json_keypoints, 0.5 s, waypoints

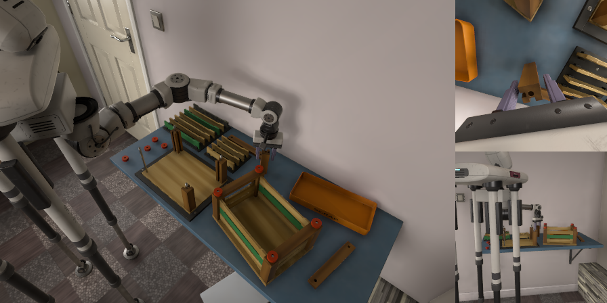R 852 -66 85, 0 0 -100, -90 45 0, 50. Base. Camera 446 -739 873, 24 67 -70, 94 -33 1
{"arm": {"points": [852.5, -65.4, 205.1, 883.9, -81.4, 85.2, 820.9, -50.1, 85.1]}, "base": [0.0, 0.0, 0.000]}

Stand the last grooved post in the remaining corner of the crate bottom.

{"arm": {"points": [852.5, -65.4, 207.7, 861.5, -70.3, 87.7, 843.3, -61.2, 87.7]}, "base": [0.1, -0.2, 0.000]}
